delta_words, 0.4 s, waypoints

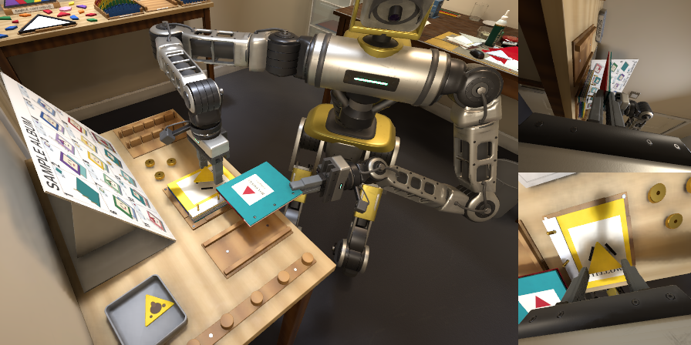R -101 524 535, 0 100 0, -62 0 79, 58. L 102 513 474, -95 0 -32, 0 -100 0, 7. Base. Camera 582, 3 70 71, 100 -4 0

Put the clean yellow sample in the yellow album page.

R right 1 down 18 cw 1 close 5 L right 0 tipaway 0 close 7 B500500500
